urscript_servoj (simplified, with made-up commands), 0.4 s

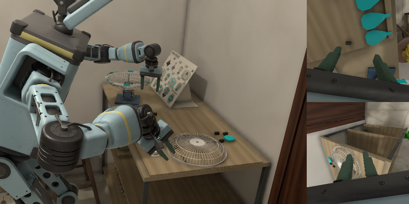R joints 83 75 -72 130 55 -56 127, 477 -291 174, 56 22 -80, -72 -33 -60, 23. L joints 79 57 -48 101 75 -105 -76, 489 372 179, -1 0 -100, -93 36 1, 74. Torso joints 439. Base. Camera 262 -1235 754, 14 92 -37, 99 -13 7
right: servoj([1.4478, 1.3152, -1.2505, 2.2672, 0.9535, -0.9759, 2.2223])
right: rq_move(201)
left: servoj([1.3727, 1.0029, -0.8431, 1.7648, 1.3046, -1.8277, -1.3203])
left: rq_move(85)
set_torso([0.439])
set_base([0.000, 0.000, 0.0000])

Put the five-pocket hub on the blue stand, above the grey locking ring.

right: servoj([1.4487, 1.3161, -1.2497, 2.2683, 0.9554, -0.9761, 2.2218])
left: servoj([1.4148, 0.7222, -0.9613, 1.6474, 1.1738, -1.8058, -1.1821])
set_base([0.000, 0.000, -0.0001])
